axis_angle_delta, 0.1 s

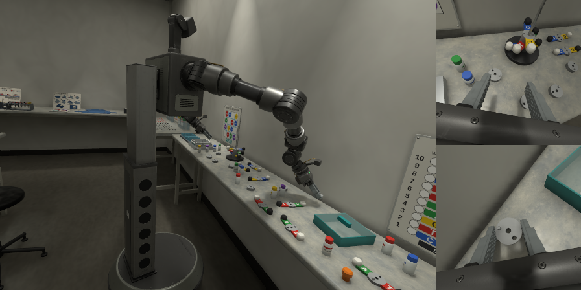R 515 -617 56, 39 -55 -74, -82 -58 0, 41. L 462 241 139, 61 -47 -64, -61 -79 0, 58. Base. Camera -413 -1085 467, 57 79 -24, 82 -56 9

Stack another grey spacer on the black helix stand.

right position: 0.6 6.0 2.2; rotation: 0.00 0.00 1.00 7.5; gripper: 3.5
left position: 0.0 0.0 0.0
base: 0.0 0.0 0.0
